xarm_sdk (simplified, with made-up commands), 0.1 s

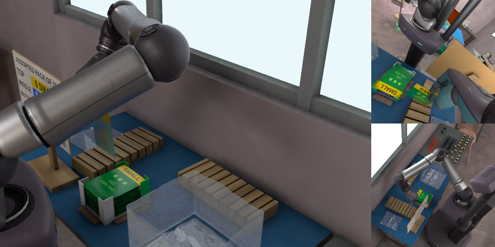R 348 265 206, 5 -3 -100, -98 -17 -5, 0, tips 15 39 124, 17 54 124, 6 45 65, -10 42 58, -22 41 52. Base. Camera 52 -711 707, 43 77 -48, 87 -49 1
arm.set_servo_cartesian([348.0, 265.0, 205.8, -177.4, -2.1, -80.4])
arm.set_gripper_position(0)
arm.move_thumb(15.5, 39.1, 123.8)
arm.move_index(16.6, 53.8, 124.4)
arm.move_middle(6.4, 44.9, 64.6)
arm.move_ring(-9.7, 41.8, 57.6)
arm.move_little(-21.6, 41.2, 52.2)
base.move(0.0, 0.0, 0.0)

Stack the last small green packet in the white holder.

arm.set_servo_cartesian([355.1, 242.5, 215.3, -176.6, -5.4, -92.5])
arm.move_thumb(16.2, 43.7, 122.5)
arm.move_index(17.4, 49.0, 122.6)
arm.move_middle(6.3, 44.8, 64.4)
arm.move_ring(-9.8, 42.0, 57.5)
arm.move_little(-21.4, 41.3, 52.1)
